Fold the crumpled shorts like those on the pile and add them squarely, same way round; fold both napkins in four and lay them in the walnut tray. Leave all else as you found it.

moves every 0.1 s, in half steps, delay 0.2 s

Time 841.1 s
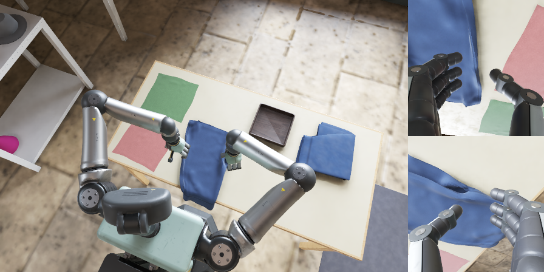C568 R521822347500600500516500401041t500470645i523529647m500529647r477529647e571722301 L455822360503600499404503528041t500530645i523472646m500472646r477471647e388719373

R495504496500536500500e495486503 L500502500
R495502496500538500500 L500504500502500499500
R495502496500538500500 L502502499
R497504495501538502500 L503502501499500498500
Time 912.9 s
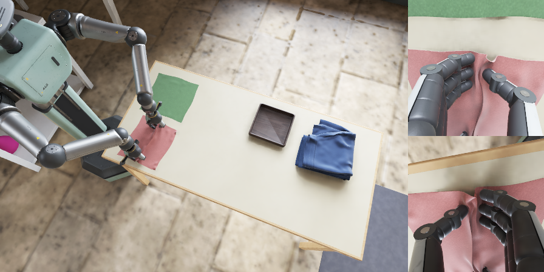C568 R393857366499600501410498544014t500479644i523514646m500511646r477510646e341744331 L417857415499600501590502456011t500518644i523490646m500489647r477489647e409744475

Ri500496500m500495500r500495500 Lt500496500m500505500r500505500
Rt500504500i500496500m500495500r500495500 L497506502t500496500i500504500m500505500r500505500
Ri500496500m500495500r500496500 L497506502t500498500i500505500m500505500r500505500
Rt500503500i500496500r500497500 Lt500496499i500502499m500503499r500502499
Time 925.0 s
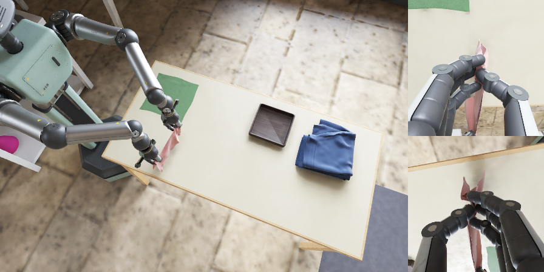C568 R424825353503600498410504544000t500489643i523497644m500506648r477495644e350728345 L447825399503600499590497456000t500509644i523503644m500492649r477503645e405729458

hold
Rm500489496
hold
Rr500500499
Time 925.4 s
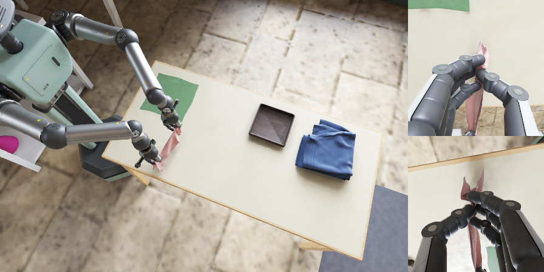C568 R424825353503600498410504544000t500489643i523497644m500506648r477495645e350728345 L447825398503600499590497456000t500509644i523503644m500492649r477503645e405729458

hold
hold
hold
hold
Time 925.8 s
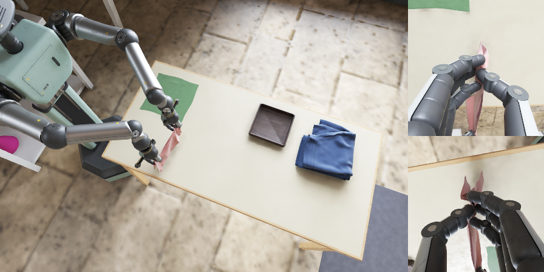C568 R424825353503600498410504544000t500489644i523497644m500506649r477495644e350728345 L447825398503600499590497456000t500509644i523503644m500492649r477503645e405729458

hold
hold
hold
hold
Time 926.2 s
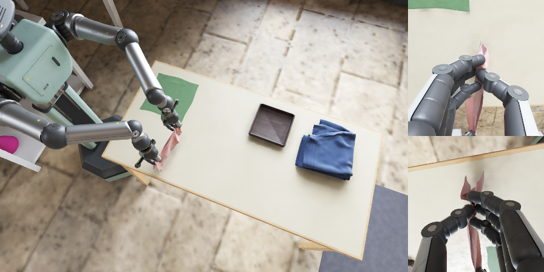C568 R424825353503600498410504544000t500489644i523497644m500506649r477495644e350728345 L447825398503600499590497456000t500509644i523503644m500492649r477503645e405729458

hold
R496500500 L495500503499500498500
R493502500501500497500 L496500505498500497500
R493502500 L496500505498500497500
R492502498499500498500 L496502505498500497500
R493502500498500497500 L498502504498500497500
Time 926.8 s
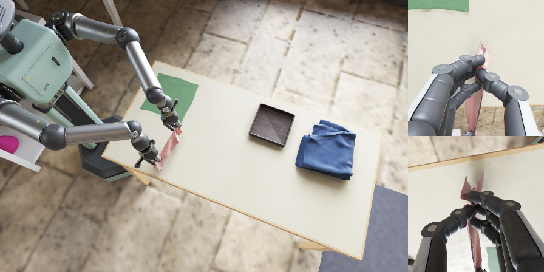C568 R423825353505600498410505544000t500489644i523497644m500506649r477496644e350728344 L447825399505600498590495456000t500509644i523503644m500492649r477503645e405729460

R494502499 L498502504
R494500499 L496500505499500498500
hold
Lr500501499
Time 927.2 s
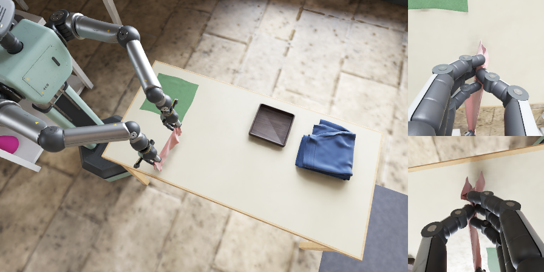C568 R423826352506600497410507544000t500489644i523497644m500506649r477496644e349728342 L447826399506600497590493456000t500509644i523503644m500492649r477503645e406729462

hold
hold
hold
hold
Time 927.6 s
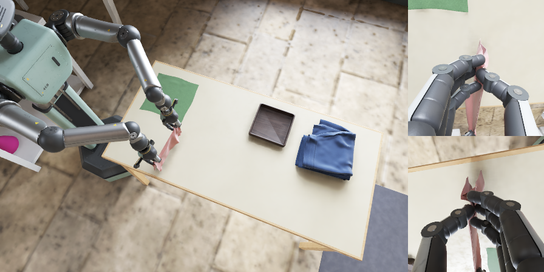C568 R423826352506600497410507544000t500489644i523497644m500505649r477496644e348728342 L446826399507600496589492456000t500509644i523503644m500492649r477503645e406729463

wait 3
R492502502499500498500 L493502504499500498500
R486506504498502497500 L487506506498500497500
R479510508497502495500 L480510510498500497500
R475512513496500493500 L477512512497498495500
R472514512495500491500 L475514513496498493500
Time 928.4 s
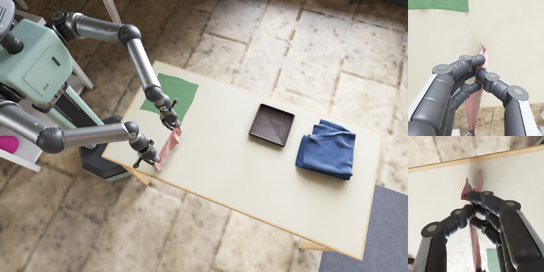C568 R422827353507600497411508544000t500489644i523497644m500505649r477496645e347728340 L446827400508600496589491456000t500509644i523503644m500492649r477503645e407729465

R472514512496500490500 L475516513496500490500
R473516514496500490500 L475516513496500490500
R476516510495500491500 L474516511495500491500
R474518511494500490500 L474516511494500490500
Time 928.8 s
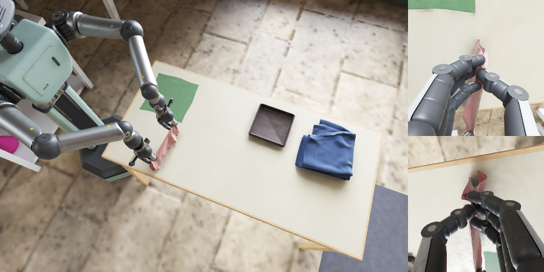C568 R417830355513599493411515544000t500489644i523497644m500505649r477496645e344728334 L441830402513599494589485457000t500509644i523503644m500492649r477503645e409730472

R475518513495500489500 L477516512495500489500
R475518513496500490500 L475518513496500490500
R476518510496500490500 L476518510495500491500
R477518509495500491500 L476518510495500491500
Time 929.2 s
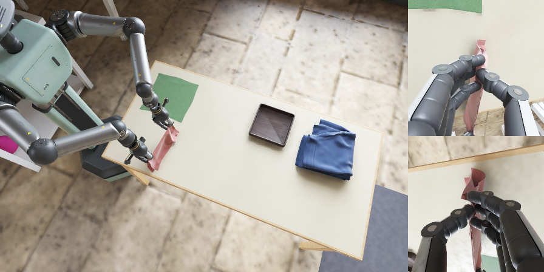C568 R412834358521597490413523543000t500489644i523497644m500505649r477496645e340730330 L436834405521597490587477457000t500509644i523503644m500492649r477503645e410731478

R477518509495500491500 L477520512496500490500
R479520511496500490500e498508497 L479520511496500490500
R477520512496500490500 L479518511495500491500
R479518511495500491500 L477518512495500491500
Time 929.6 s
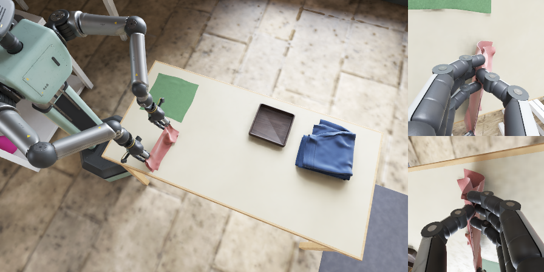C568 R407839360527595486414531542000t500489644i523497644m500505649r477496645e339732328 L431839407527595487586470458000t500509644i523503644m500492649r477503645e411734481

R477520509496500493500 L477520512495498491500
R476520510498500492500 L479520511496500490500
R476520510496500490500 L479520511496500490500e499510498
R477520509495500491500 L476520510495500491500
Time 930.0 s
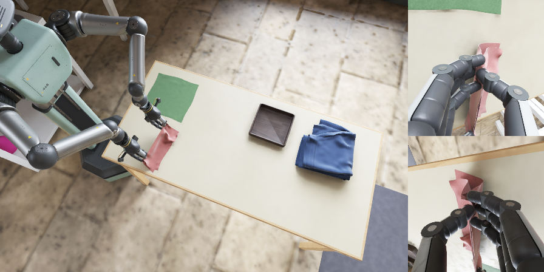C568 R403843362533593483417537541000t500489644i523497644m500505649r477496645e338734327 L427843409533593483584463460000t500509644i523503644m500492649r477503645e411737484

R479520511495500491500 L477518512495500491500
R479518511495500489500 L480518513496500490500
R477518512495500489500 L479520511496500490500
R476518510495500491500 L476520510495500491500
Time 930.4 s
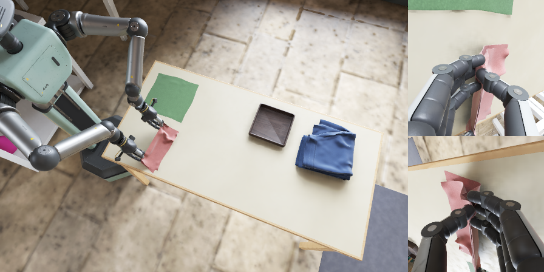C568 R399848364539590480419544540000t500489644i523497644m500505649r477496645e338738327 L422848411539590480581456461000t500509644i523503644m500492649r477503645e411740485

R477518509495500491500 L477518509495500491500
R480516510498500492500 L482514509498500492500
R485510507499500494500 L485510507499500494500
R492504502
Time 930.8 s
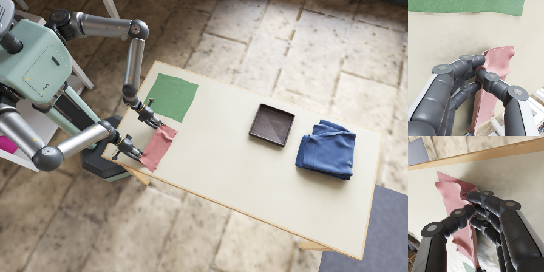C568 R394852366546586477423551538000t500489644i523497644m500505649r477496645e338742327 L418852413545586477577449462000t500509644i523503644m500492649r477503645e411744485

L497500502
hold
hold
R498498501
hold
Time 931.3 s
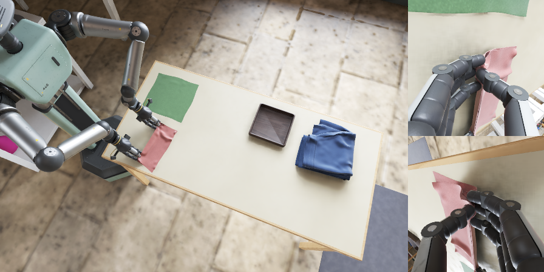C568 R392854367548585477424553537000t500489644i523497644m500505649r477496645e338744328 L416854414548585477576447463000t500509644i523503644m500492649r477503645e411746485

R500498500 L500498500
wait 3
R494496501501502502500t500505498i500503501m500492496r500501500 L495500503499500503500t500494497i500498500m500509495r500499500
R492496502500502504500t500499500i500511503m500501498r500511502 L491498505500500504500t500502499i500489502m500500497r500490502
R492496502500500504500t500491501i500519502m500512498r500521502 L491496505502500503500t500511501i500486501m500490498r500486501
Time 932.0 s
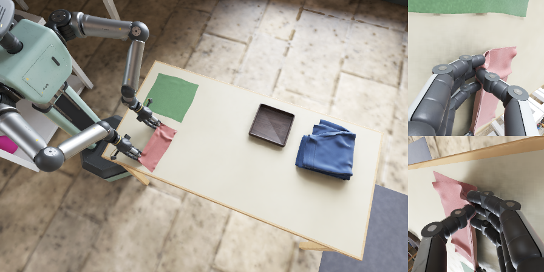C568 R393854367548585477424553537000t500489644i523497644m500505649r477496645e338744328 L417854414548585477576447463000t500509644i523503644m500492649r477503645e411745485

R493496504502500503500t500488501i500514501m500512498r500517501 L493496504502500503500t500514501i500481501m500487498r500482501
R490496504503500505500t500490501i500514500m500514499r500515500 L490496504503500505500i500484501r500485501
R490496504504500507500m500508500 L490496504502500508500t500507501r500488501
R489496505506500510500 L488496503504500510500
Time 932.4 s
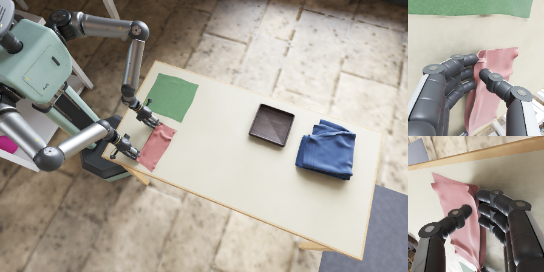C568 R391853368545586477423550538012t500483644i523512646m500513647r477512646e338743328 L415854415545586478578450462013t500516644i523490645m500486647r477491646e411745486

R487498506506500513500 L487498506507500512500t500501500
R485500507507500515500 L485500507508500514500r500499500
R485500509507500515500 L484500508508500516500
R480500510508500516500e502492499 L479500508508500516500
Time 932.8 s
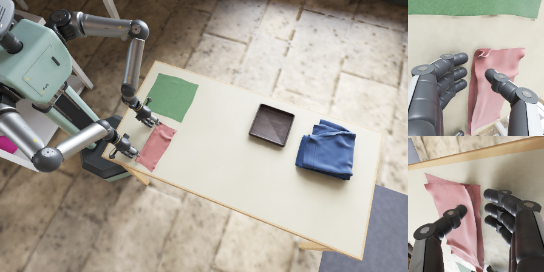C568 R389853369538590481419543540025t500478645i523520646m500521646r477520646e338742327 L413853416539590481581457460026t500523645i523480646m500479646r477479647e411744486

R479500511508500516500e502492499 L479500511508500516500
R476498510508500516500e499496498 L476498510508500516500
R474498511508500516500e499498498 L476498510508500516500
R477496512507500515500 L474496511507500515500
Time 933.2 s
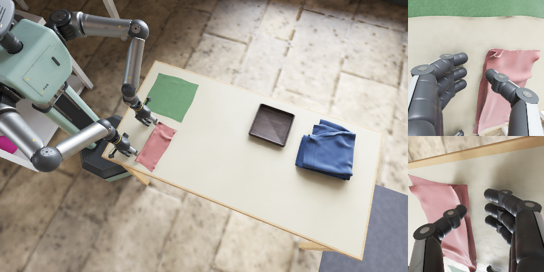C568 R385854371527595486415531542026t500477645i523521646m500521646r477520646e338741327 L409854418527595486586469458026t500522645i523480646m500479646r477479647e411743486

R477492512506500513500 L475490513506500513500
R477484512506500510500 L477484512506500510500
R477478509505500509500 L479478511505500509500
R484474508504500507500 L484474508504500507500
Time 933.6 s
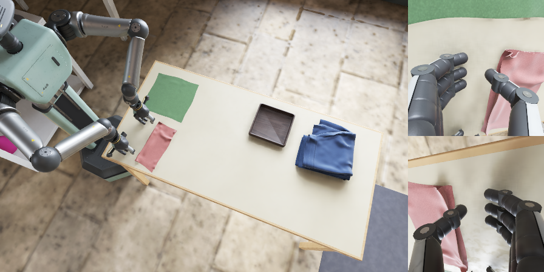C568 R380853373517598491412519543026t500477645i523521646m500521646r477520646e338740326 L404853420516598491588481457026t500522645i523480646m500479646r477479647e411742486

R488474507503500505500 L489474505
R492484502 L492484502501500502500
hold
R498498501
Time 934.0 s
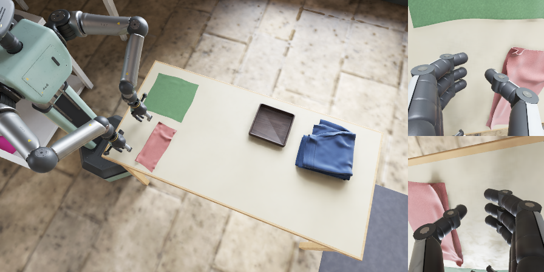C568 R376848375511599495411513544026t500477645i523521646m500521647r477520646e336737325 L400848422512599494589487457026t500522645i523480646m500479646r477479647e411739487

hold
hold
B500506501
B499517503
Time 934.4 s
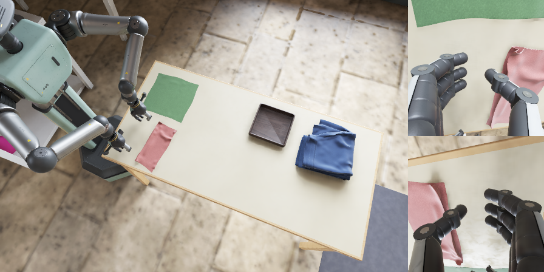C568 R376847375511599495411512544026t500477645i523521646m500521647r477520646e336737325 L400847422511599494589488457026t500522645i523480646m500479646r477479647e411739487

B498529505
L503500512498500501500 B498540507
B497550509
B496556509
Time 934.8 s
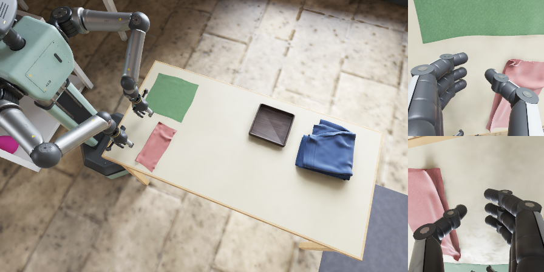C568 R380847383511599495411512543026t500477645i523521646m500521646r477520646e340737331 L403847431511599495590488458026t500522645i523480646m500479646r477479647e413739494

B496561510
B496563511
B496564511
B496561510
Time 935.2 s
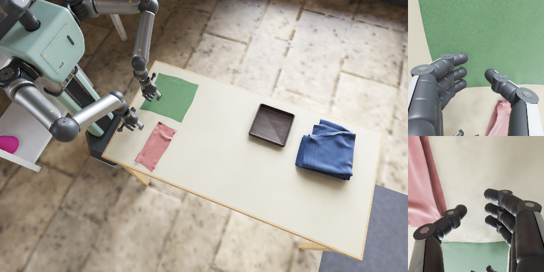C568 R391847411511599495409512540026t500477645i523521646m500521647r477520646e352737355 L413848459511599495591488460026t500522645i523480646m500479646r477479647e421739520

B497555510
B497549509
B498540507
B498530505
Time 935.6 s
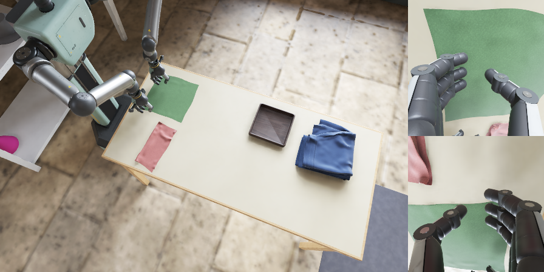C568 R402847439511599495408512537026t500477645i523521646m500521647r477520646e365737382 L423848488511599495592488463026t500522645i523480646m500479646r477479647e428739550

B499518503
hold
hold
hold
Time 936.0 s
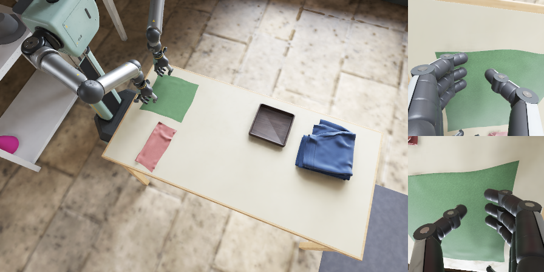C568 R407847451511599495408512536026t500477645i523521646m500521646r477520646e371737396 L427848500511599495593488464026t500522645i523480646m500479646r477479647e432739564

hold
hold
hold
hold
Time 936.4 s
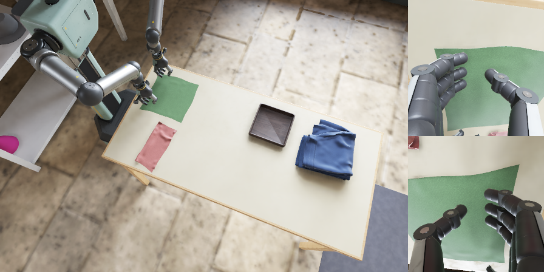C568 R406847450511599496408512536026t500477645i523521646m500521646r477520646e371737396 L426847499511599495593488464026t500522645i523480646m500479646r477479647e432739565

hold
hold
R506498491501500502500t500497500i500503500m500503500r500503500 L508498498501500502500t500503500i500497500m500498500r500498500
R516498483502500503500t500494500i500506500m500506500r500507500 L517498497502500503500t500506500i500494500m500494500r500494500
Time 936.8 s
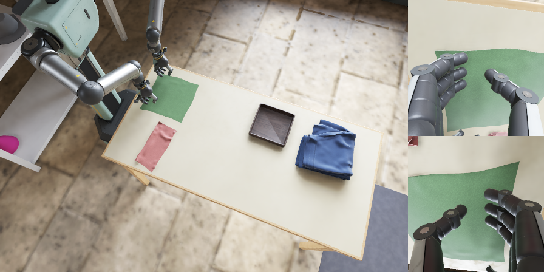C568 R406847450511599496408512536026t500477645i523521646m500521646r477520646e371737397 L426848499511599495593488464026t500522645i523480646m500479646r477479647e432739565

R526500474502500508500 L529500494502500508500i500494500
R532504468504500510500 L539502490505500511500
R536506466505500511500 L543504490505500511500
R535510465505498511500 L540508489505500511500
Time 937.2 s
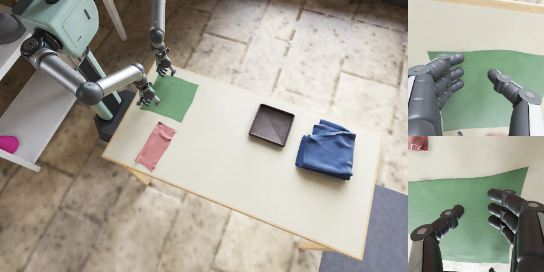C568 R411848446507600497407508536036t500473645i523526646m500526647r477526646e370737396 L431848498507600497593492464035t500527645i523474647m500474646r477474647e432739564

R532516468504498510500 L539516490504500510500
R528522473501500506500 L534522491503500505500
R520524483 L525522494502500503500
R514520492500500500500 L514518496
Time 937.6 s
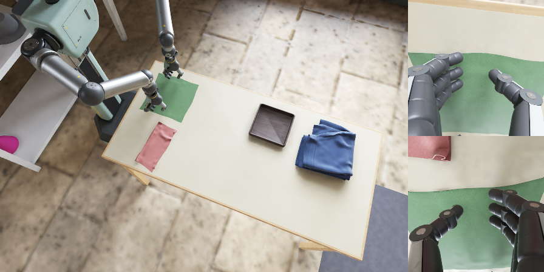C568 R419851439499600500407499536037t500472645i523526646m500527647r477527646e371738397 L441851496499600500593501464037t500528645i523473647m500473646r477473647e432740559

R505512497 L504512500
hold
hold
hold
